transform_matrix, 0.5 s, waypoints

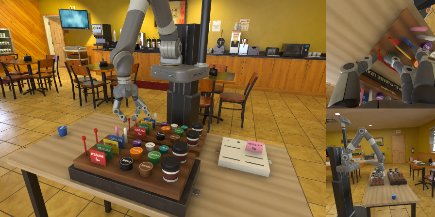R 488 106 109, -6 1 -100, -84 54 6, 18, tips 0 -22 176, 30 95 176, 0 19 178, -30 95 176. Base. Camera 1004 790 478, -70 -62 -36, -67 74 1
matrix: -0.535 -0.842 -0.063 0.488 -0.844 0.536 0.011 0.106 0.025 0.059 -0.998 0.109; gripper: 0.018; thumb: 0.000 -0.022 0.176; index: 0.030 0.095 0.176; middle: 0.000 0.019 0.178; ring: -0.030 0.095 0.176
base: 0.000 0.000 0.000

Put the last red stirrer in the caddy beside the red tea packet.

matrix: -0.535 -0.842 -0.063 0.488 -0.844 0.536 0.011 0.106 0.025 0.059 -0.998 0.115; gripper: 0.030; thumb: 0.000 -0.028 0.176; index: 0.030 0.124 0.158; middle: 0.000 0.025 0.178; ring: -0.030 0.124 0.158
